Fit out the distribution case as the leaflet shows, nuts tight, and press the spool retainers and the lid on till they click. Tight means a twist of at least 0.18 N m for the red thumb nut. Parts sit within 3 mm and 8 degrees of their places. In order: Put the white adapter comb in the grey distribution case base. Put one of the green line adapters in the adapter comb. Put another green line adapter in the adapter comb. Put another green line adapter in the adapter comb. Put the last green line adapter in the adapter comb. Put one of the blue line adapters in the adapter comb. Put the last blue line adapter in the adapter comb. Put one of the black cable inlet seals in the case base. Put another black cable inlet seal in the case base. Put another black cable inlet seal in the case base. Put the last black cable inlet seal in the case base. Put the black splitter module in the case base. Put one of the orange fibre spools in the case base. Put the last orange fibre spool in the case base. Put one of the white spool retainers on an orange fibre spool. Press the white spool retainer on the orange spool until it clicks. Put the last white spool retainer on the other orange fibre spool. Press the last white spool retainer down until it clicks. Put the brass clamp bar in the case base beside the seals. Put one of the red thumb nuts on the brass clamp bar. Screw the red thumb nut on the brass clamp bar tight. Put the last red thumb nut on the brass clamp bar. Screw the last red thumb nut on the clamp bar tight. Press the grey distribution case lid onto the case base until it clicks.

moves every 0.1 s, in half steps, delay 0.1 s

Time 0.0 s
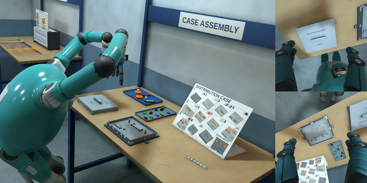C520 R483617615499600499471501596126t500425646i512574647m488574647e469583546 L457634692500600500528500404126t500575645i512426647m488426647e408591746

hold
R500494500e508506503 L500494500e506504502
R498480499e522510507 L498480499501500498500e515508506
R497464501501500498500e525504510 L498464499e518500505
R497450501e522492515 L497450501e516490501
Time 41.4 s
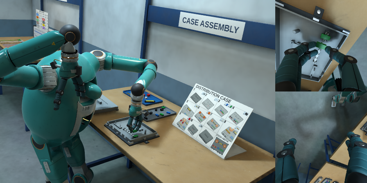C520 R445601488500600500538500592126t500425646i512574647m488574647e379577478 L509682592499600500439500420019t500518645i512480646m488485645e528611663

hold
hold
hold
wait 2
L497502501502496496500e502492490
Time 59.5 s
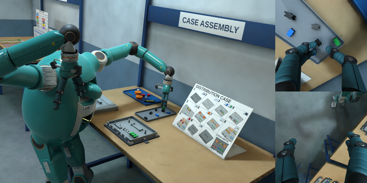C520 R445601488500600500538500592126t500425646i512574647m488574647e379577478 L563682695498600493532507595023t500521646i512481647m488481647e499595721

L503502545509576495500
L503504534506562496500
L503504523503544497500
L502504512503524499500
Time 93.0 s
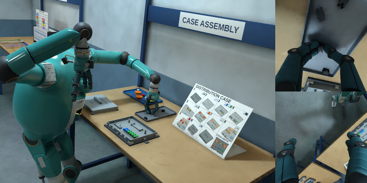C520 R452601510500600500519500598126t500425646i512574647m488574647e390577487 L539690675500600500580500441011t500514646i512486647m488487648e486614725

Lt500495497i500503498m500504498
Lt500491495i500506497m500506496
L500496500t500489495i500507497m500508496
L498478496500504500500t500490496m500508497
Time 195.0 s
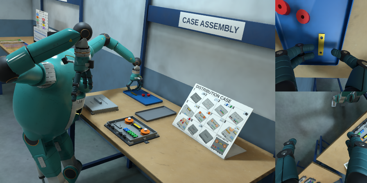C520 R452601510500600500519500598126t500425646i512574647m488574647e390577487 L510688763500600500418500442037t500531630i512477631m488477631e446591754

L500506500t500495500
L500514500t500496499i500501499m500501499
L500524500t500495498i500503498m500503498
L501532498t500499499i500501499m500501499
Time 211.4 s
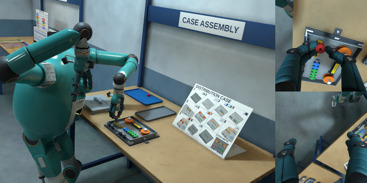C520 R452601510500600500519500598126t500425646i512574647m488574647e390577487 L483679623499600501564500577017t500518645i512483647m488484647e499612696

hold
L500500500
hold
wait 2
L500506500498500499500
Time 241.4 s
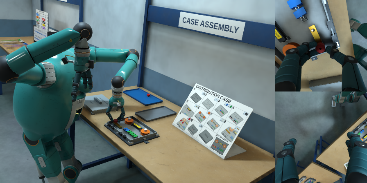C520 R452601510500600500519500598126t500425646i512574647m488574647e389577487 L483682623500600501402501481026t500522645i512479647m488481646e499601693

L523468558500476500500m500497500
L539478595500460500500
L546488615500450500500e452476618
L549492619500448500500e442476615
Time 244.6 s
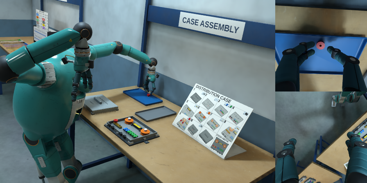C520 R452600510500600500519500598126t500425646i512574647m488574647e389577487 L539685758500600500560500420031t500524645i512476646m488476646e470601742

L500520500
hold
hold
L500500500
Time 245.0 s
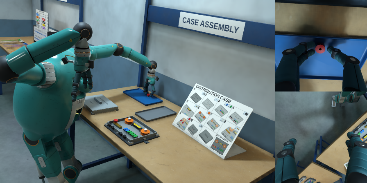C520 R452600510500600500519500598126t500425646i512574647m488574647e389577487 L539689757500600500560501420031t500524645i512476646m488476646e472604741

hold
Lt500496500i500504500m500504500
hold
Lt500496500i500504500m500504500
Lt500496500i500504500m500505500
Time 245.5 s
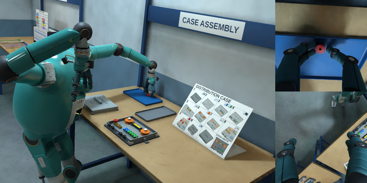C520 R452600510500600500519500598126t500425646i512574647m488574647e389577487 L539690757500600500560501420024t500521645i512479646m488479646e472604741

Lt500496500i500504500
Lt500496500i500504500m500504500
Lt500501500i500501500m500501500
Lt500497499i500502499m500502499
Lt500494497i500504498m500504498
Lt500492497i500505498m500505498
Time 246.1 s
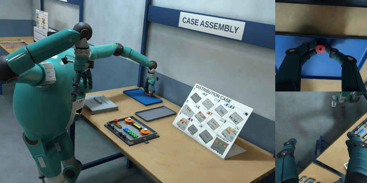C520 R452600510500600500519500598126t500425646i512574647m488574647e389577487 L539690757500600500560501420020t500519645i512482646m488482646e472604741

L501496498
L502478494500498500500m500505499
L504458481500492500500
L510454441500478500500
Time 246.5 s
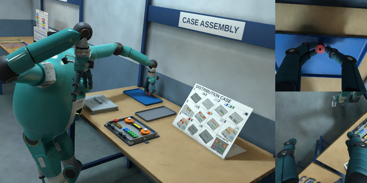C520 R452600510500600500519500598126t500425646i512574647m488574647e389577487 L540685756500600500562500422018t500517645i512482646m488483646e471601742

L519460399500466500500
L523470377500458500500
L525478369500454500500
L527484367500452500500
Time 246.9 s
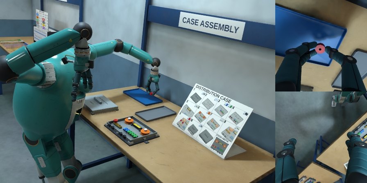C520 R452601510500600500519500598126t500425646i512574647m488574647e389577487 L544678731500600501582501443018t500517645i512482646m488483646e473596738

L526488365498452499500e543488457
L525490366498452499500
L525492366500452500500
L525496366499454502500
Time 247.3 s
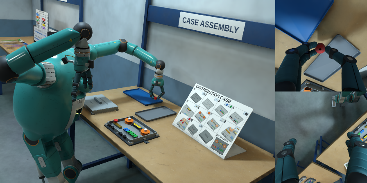C520 R452600510500600500519500598126t500425646i512574647m488574647e389577487 L550675702500600501597500475018t500517645i512482646m488483646e483594728

L528496366497452500500
L526496372500454500500
L523496380500458500500
L516498407500466500500
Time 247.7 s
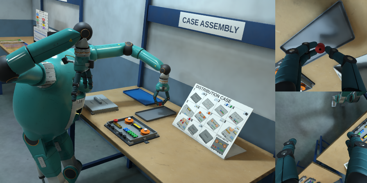C520 R452600510500600500519500598126t500425646i512574647m488574647e389577487 L555675674499600500600501508018t500517645i512482646m488483646e493596711

L512498438500476497500
L506500470
hold
hold
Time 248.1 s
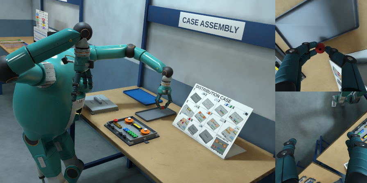C520 R452600510500600500519500598126t500425646i512574647m488574647e389577487 L556674665500600500598500519018t500517645i512482646m488483646e496596705

hold
B499500501
B491500510
B476498525
B461497541
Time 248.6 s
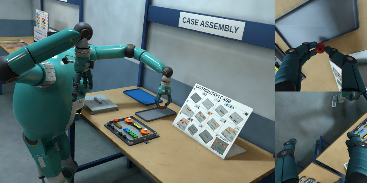C520 R453601511499600500517500599126t500425646i512574647m488574647e390577488 L554675669500600500598500521018t500517645i512482646m488483646e488596709

B451496551
B449496553
B455496546
B468497533
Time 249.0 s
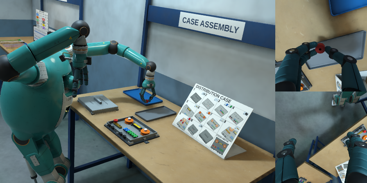C520 R446600523500600500502500600126t500425646i512574647m488574647e389577490 L523674694501600500594499535018t500517645i512482646m488483646e453596724

B486499516
hold
L508506500500498503500
hold
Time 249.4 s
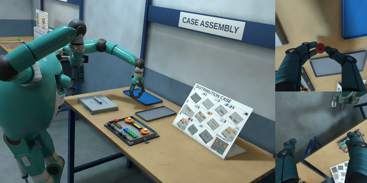C520 R445600525500600500498500600126t500425646i512574647m488574647e389577490 L515675699500600500592500539018t500517645i512482646m488483646e447596725

L497496500
hold
hold
hold
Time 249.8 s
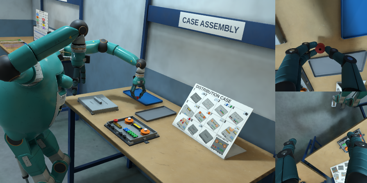C520 R445600525500600500498500600126t500425646i512574647m488574647e389577490 L515674699500600500592500540018t500517645i512482646m488483646e447596725

hold
hold
hold
E487500
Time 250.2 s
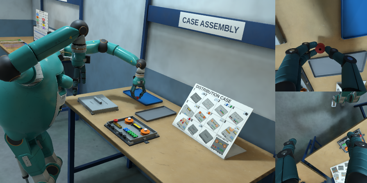C520 R445600525500600500498500600126t500425646i512574647m488574647e389577490 L515674699500600500592500540018t500517645i512482646m488483646e447596725

E461502
E427505
E396508
E374509
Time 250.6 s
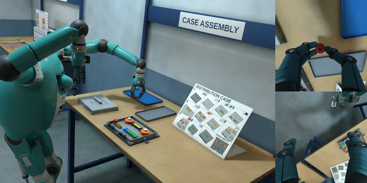C520 R445600525500600500498500600126t500425646i512574647m488574647e389577490 L515674699500600500592500540018t500517645i512482646m488483646e447596725

E368509
E378509
E402507
E437505
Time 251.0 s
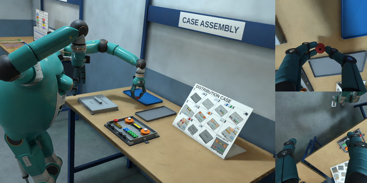C520 R445600525500600500498500600126t500425646i512574647m488574647e389577490 L515674699500600500592500540018t500517645i512482646m488483646e447596725

hold
hold
hold
Lm500506498
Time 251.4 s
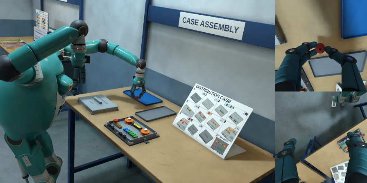C520 R445600525500600500498500600126t500425646i512574647m488574647e389577490 L515674699500600500592500540018t500517645i512482646m488483646e447596725

hold
hold
L495496482500494500500
L489492461500486500500
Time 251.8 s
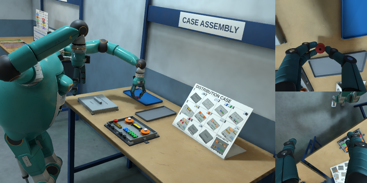C520 R445600525500600500498500600126t500425646i512574647m488574647e389577490 L515674699500600500592500540018t500518645i512482646m488483646e447596725

L480492427500474500500
L472492400500464500500
L467496384500458500500
L467496380498454500500
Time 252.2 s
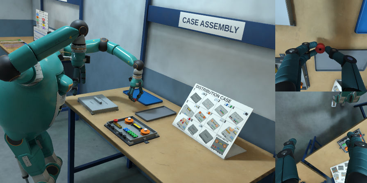C520 R445600525500600500498500600126t500425646i512574647m488574647e389577490 L509673679500600500578500562018t500518645i512482646m488483646e450593720

L464500376498454500500
L466500376500454500500
L464504376500452500500e524486426
L464504376498452500500
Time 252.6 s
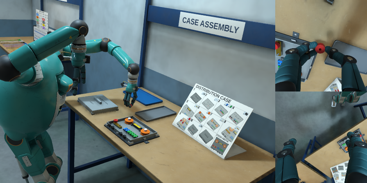C520 R445600525500600500498500600126t500425646i512574647m488574647e389577490 L501673652500600500552500585018t500518645i512482646m488483646e455590706

L466506376498454500500
L467508378500454500500
L467512384500456500500
L470514394498460498500
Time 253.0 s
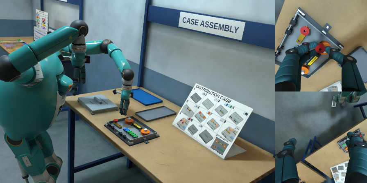C520 R445600525500600500498500600126t500425646i512574647m488574647e390577490 L494675626500600500521500598018t500518645i512482646m488483646e458590687

L478518421498470498500
L486520453500482500500
L494514480500492500500
hold
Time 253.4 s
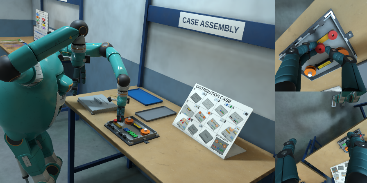C520 R445601525500600500498500600126t500425646i512574647m488574647e390577490 L490678614500600500505500600018t500518645i512482646m488483646e459593676

L500500500498500500500
hold
hold
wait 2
L502504500
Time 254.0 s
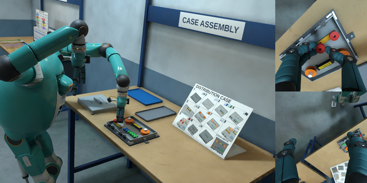C520 R445600525500600500498500600126t500425646i512574647m488574647e389577490 L490678613500600499505500600018t500518645i512482646m488483646e459593677

L502508500502500500500
L502514500
L500516500
L500516500
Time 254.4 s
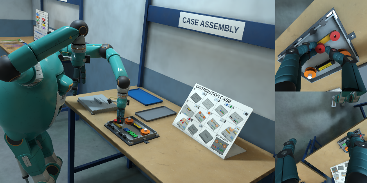C520 R445600525500600500498500600126t500425646i512574647m488574647e389577490 L490681613500600500505500600018t500518645i512482646m488483646e459594676

L500514500
hold
hold
L500500500
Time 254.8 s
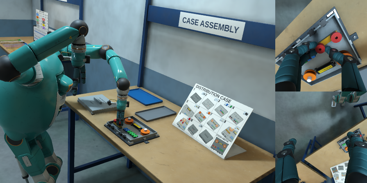C520 R445600525500600500498500600126t500425646i512574647m488574647e389577490 L490683613500600500505500600018t500518645i512482646m488483646e459596675

hold
L500500500500502500500
L500500500500516500500
L502500500500534500500
L502500500500564500500
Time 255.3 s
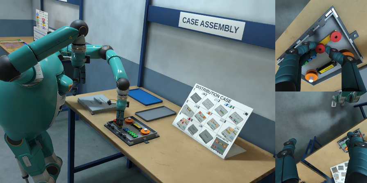C520 R445600525500600500498500600126t500425646i512574647m488574647e389577490 L490683613501600500518500598018t500518645i512482646m488483646e459596676

L502500500500588500500
L502500500500600500500
L502500498502604500500
L502502498502604500500
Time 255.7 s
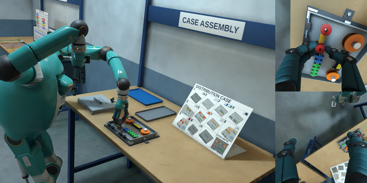C520 R445600525500600500498500600126t500425646i512574647m488574647e389577490 L491683613500600500571500570018t500518645i512482646m488483646e459598677

L502502498500604500500
L502500498500604500500
L502500498500602500500
L502500498500604500500t500496499i500504499m500505498
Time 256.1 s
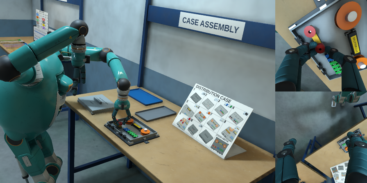C520 R445600525500600500498500600126t500425646i512574647m488574647e389577490 L491683613500600500600500501018t500517645i512482646m488483646e459601677

L500500496500604500500t500495499i500505499
L500500496500604500500m500506498
L500500498500604500500
L500500498500602500500i500506498
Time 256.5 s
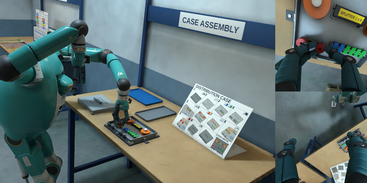C520 R445600525500600500498500600126t500425646i512574647m488574647e389577490 L491683612500600500565500424018t500517645i512481646m488483646e460604678

L500500498500604500500
L500500498500604498500e500498498
L498500498500604498500
L498500498500604500500
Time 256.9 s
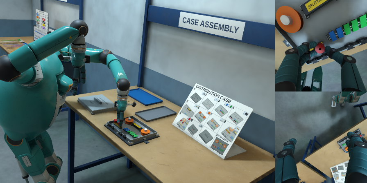C520 R445600525500600500498500600126t500425646i512574647m488574647e389577490 L490683612500600500503500400018t500517645i512482646m488483646e459604678

L500500498500604502500
L500500498500604500500
L498500498500604500500
L498500500500604500500
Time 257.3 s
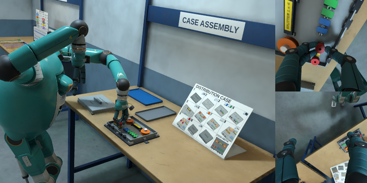C520 R445600525500600500498500600126t500425646i512574647m488574647e389577490 L490683613500600500425500434018t500517645i512482646m488484646e460605678

L500500500500604500500
L500500498500604500500
L498500498500604500500
L498500500500604502500
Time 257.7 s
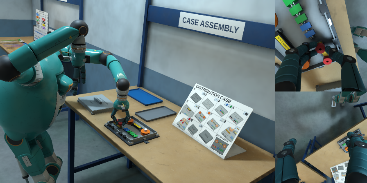C520 R445600525500600500498500600126t500425646i512574647m488574647e389577490 L490683613500600500400500505017t500517645i512482646m488484646e460606679

L500500500500604502500
L500500500500604500500
L500500500500596500500m500503499
L500500500500562500500t500496498i500504499
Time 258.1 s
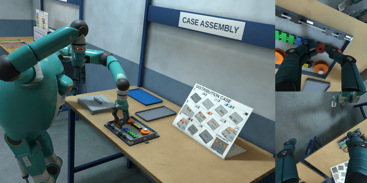C520 R445600525500600500498500600126t500425646i512574647m488574647e389577490 L490683613500600500425500566017t500518645i512482646m488484646e460607680

Lt500496499m500502499
hold
hold
L500498498500498500500t500498499i500502499m500501499
L500498496500494500500t500500499i500501500m500501500
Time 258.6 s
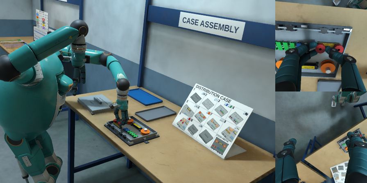C520 R445600525500600500498500600126t500425646i512574647m488574647e389577490 L490683613500600500438500578018t500518645i512482646m488484646e460607680

L500498496500482500500t500502500i500498500m500499500
L500498498500464500500t500502500i500497500m500498500
L500498498500436500500m500498500
L500500498500410500500i500499500
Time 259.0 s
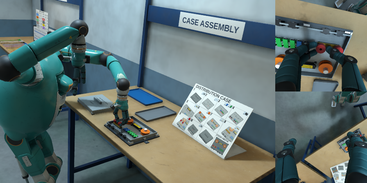C520 R445600525500600500498500600126t500425646i512574647m488574647e389577490 L490683613500600500427500569022t500520646i512481646m488483646e460607679

L500500500500398500500e500490498
L500500500500394500500i500501500
L502500500500396500500
L500500500500394500500m500499500
